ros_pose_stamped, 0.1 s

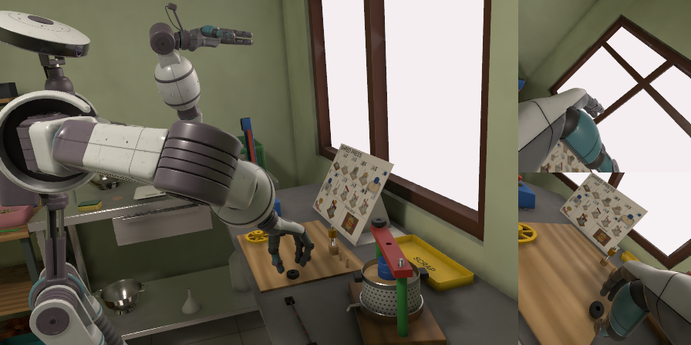R 554 -254 62, 1 0 -100, 99 15 1, 48, tips 21 24 153, 33 93 155, 9 93 155. L 608 94 721, 71 -68 -17, -69 -72 3, 119, tips 21 14 152, 30 -130 154, 6 -130 154. Base. Camera 109 -1245 631, 35 90 -26, 92 -38 -11
right_pose: {position: {x: 0.5541, y: -0.2537, z: 0.0621}, orientation: {x: 0.653, y: 0.757, z: 0.005, w: 0.004}}
right_gripper: {position: 0.0480}
right_thumb: {thumb_x: 0.0208, thumb_y: 0.0242, thumb_z: 0.1531}
right_index: {index_x: 0.0334, index_y: 0.0925, index_z: 0.1550}
right_middle: {middle_x: 0.0091, middle_y: 0.0926, middle_z: 0.1545}
left_pose: {position: {x: 0.6084, y: 0.0937, z: 0.7211}, orientation: {x: 0.713, y: -0.278, z: 0.594, w: 0.249}}
left_gripper: {position: 0.1190}
left_thumb: {thumb_x: 0.0214, thumb_y: 0.0135, thumb_z: 0.1519}
left_index: {index_x: 0.0299, index_y: -0.1296, index_z: 0.1536}
left_middle: {middle_x: 0.0058, middle_y: -0.1301, middle_z: 0.1545}
base: {forward: 0.0000, left: 0.0000, turn_left: 0.000}

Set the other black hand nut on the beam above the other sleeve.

right_pose: {position: {x: 0.5615, y: -0.2452, z: 0.0415}, orientation: {x: 0.654, y: 0.757, z: 0.004, w: 0.004}}
right_gripper: {position: 0.0482}
right_thumb: {thumb_x: 0.0212, thumb_y: 0.0243, thumb_z: 0.1535}
right_index: {index_x: 0.0334, index_y: 0.0926, index_z: 0.1550}
right_middle: {middle_x: 0.0091, middle_y: 0.0927, middle_z: 0.1545}
left_pose: {position: {x: 0.6102, y: 0.0947, z: 0.7205}, orientation: {x: 0.713, y: -0.277, z: 0.593, w: 0.249}}
left_thumb: {thumb_x: 0.0213, thumb_y: 0.0135, thumb_z: 0.1519}
left_index: {index_x: 0.0299, index_y: -0.1295, index_z: 0.1536}
left_middle: {middle_x: 0.0058, middle_y: -0.1300, middle_z: 0.1545}
base: {forward: -0.0001, left: 0.0001, turn_left: 0.000}
